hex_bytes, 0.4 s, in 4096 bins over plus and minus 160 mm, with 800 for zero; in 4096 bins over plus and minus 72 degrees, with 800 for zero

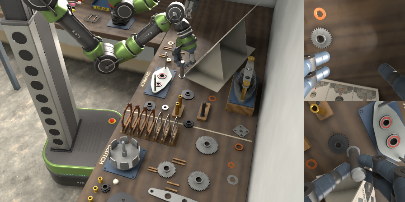R 126 873 1055, -5 100 4, -74 -7 66, 9, tips 0 -13 145, 12 14 146, -12 13 147. L 201 885 1494, 0 100 0, 50 0 87, 67, tips 0 43 145, 12 -42 147, -12 -42 147. Base. Camera 1863, -1 72 69, 100 1 0

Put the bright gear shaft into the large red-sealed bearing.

79CBC7952802810741FFF800800800800800800800800800800800800800800800776800800800800800800800800800800800800
